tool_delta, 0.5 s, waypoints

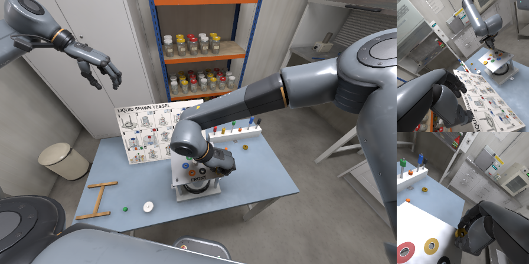R 76 470 241, 2 100 -2, 100 -2 4, 19, tips 17 29 123, 25 64 124, 6 65 124, -13 42 57. L -330 260 461, 0 100 0, -99 0 -16, 40, tips 16 -18 123, 26 -75 125, 6 -75 125, -13 -40 67. Base. Head 10 48. Camera 671, 0 74 67, 100 0 0

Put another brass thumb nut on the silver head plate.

R498503501501498613485t504530488i499486496m500484493r500499501 L500499500500500501501t500501500i500500500m500500500r500500500 B500500500
